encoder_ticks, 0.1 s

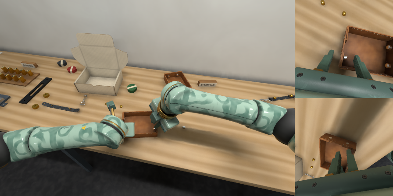R joints 69 27 -79 109 85 -95 -13, 454 -34 851, 19 24 -95, -84 -47 -28, 16. L joints 58 32 -82 121 58 -113 -58, 448 103 819, 52 3 -85, 4 -100 -1, 54. Torso joints 296. Base. Head 0 48. Camera 162 0 1330, 67 0 -74, 0 -100 0
2834,2359,1151,3293,3014,963,1905,16,2704,2411,1113,3419,2708,764,1389,54,296,0,0,2048,2047,2594

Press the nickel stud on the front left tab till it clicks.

2850,2384,1088,3371,2931,885,1884,16,2697,2410,1105,3400,2680,797,1372,54,296,0,0,2048,2047,2594
